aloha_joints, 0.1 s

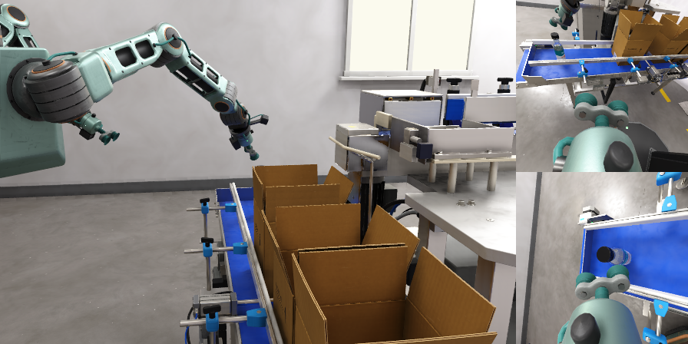R joints 111 -15 -18 66 -18 -4 -126, 784 -170 248, 62 10 -78, -38 -84 -40, 40. L joints 131 36 19 142 -20 18 87, 409 86 324, 36 -75 -55, -92 -39 -7, 40. Torso joints 626. Camera -417 -1115 578, 77 59 -25, 61 -79 0
[2.281, 0.630, 0.324, 2.487, -0.342, 0.322, 1.517, 1.00, 1.933, -0.254, -0.309, 1.159, -0.315, -0.071, -2.201, 1.00, 0.626]

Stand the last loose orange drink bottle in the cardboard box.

[2.281, 0.630, 0.325, 2.487, -0.342, 0.322, 1.516, 1.00, 1.878, -0.265, -0.322, 1.075, -0.305, -0.067, -2.227, 1.00, 0.626]
